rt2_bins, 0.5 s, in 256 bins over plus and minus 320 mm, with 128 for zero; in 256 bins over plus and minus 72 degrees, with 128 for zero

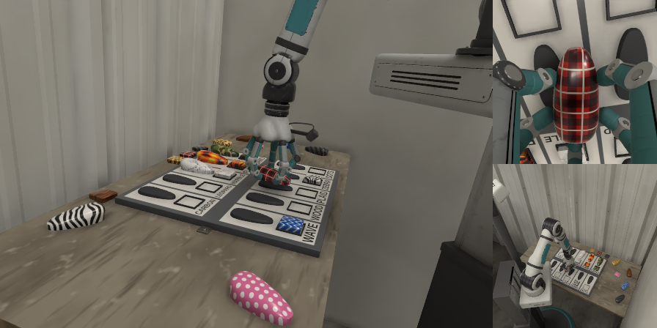R 308 353 61, 0 1 -100, 15 99 1, 63, tips 0 -41 147, 42 -12 147, 20 27 145, -26 35 147, -29 -9 144. Base. Camera -426 639 330, 91 -28 -31, -26 -96 9

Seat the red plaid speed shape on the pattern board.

0 135 122 121 128 128 142 178 128 128 128 128 127 128 128 128 128 128 129 128 128 129 128 128 128 128
